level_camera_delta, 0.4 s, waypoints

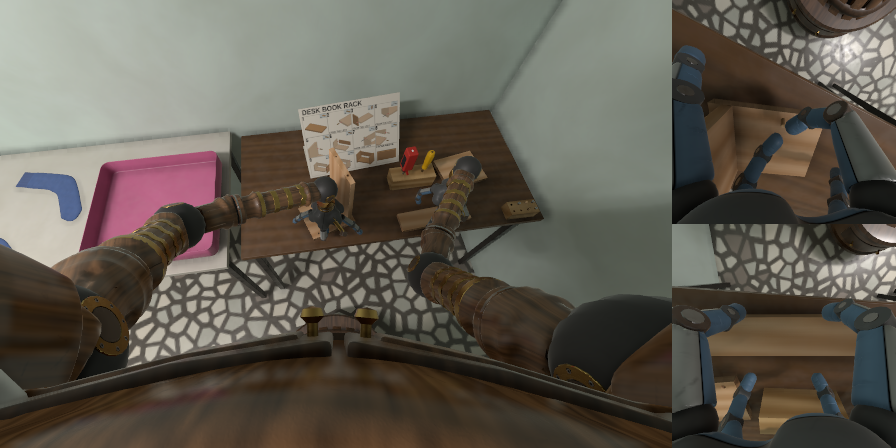R 412 1014 532, 0 100 0, -84 0 55, 144, tips 0 -82 179, 82 0 179, 0 82 179, -82 0 179. L -35 1032 469, 0 100 0, -19 0 -98, 13, tips 0 16 162, 131 0 169, 0 -16 162, -132 0 169. Base. Camera 1079, 0 91 42, 100 0 0

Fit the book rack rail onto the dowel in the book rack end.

R500500500500500500501t500500500i500500500m500500500r500500500 L499478500500500500502t500501501i514500490m500499500r487500490 B500500500
